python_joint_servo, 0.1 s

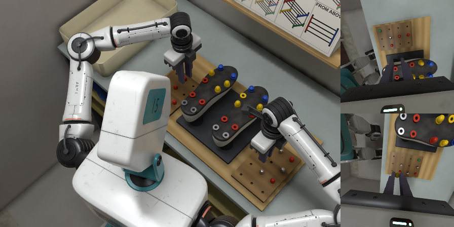R joints 119 56 -93 119 115 -101 -11, 354 -230 214, 0 0 -100, 97 -24 0, 16. L joints 117 28 -101 83 113 -95 -50, 497 139 215, 0 0 -100, 97 -24 0, 25. Torso joints 292. Base. Camera -191 -328 1344, 40 33 -85, 52 -85 -8
right.servo_j([2.084, 0.984, -1.619, 2.085, 2.012, -1.758, -0.193])
right.gripper.move(0.016)
left.servo_j([2.034, 0.487, -1.761, 1.447, 1.969, -1.653, -0.874])
left.gripper.move(0.025)
torso.move(0.292)
base.move(0.000, 0.000, 0.000)

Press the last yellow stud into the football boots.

right.servo_j([2.078, 0.827, -1.639, 1.926, 2.000, -1.734, -0.206])
right.gripper.move(0.000)
left.servo_j([2.012, 0.584, -1.777, 1.543, 1.935, -1.629, -0.881])
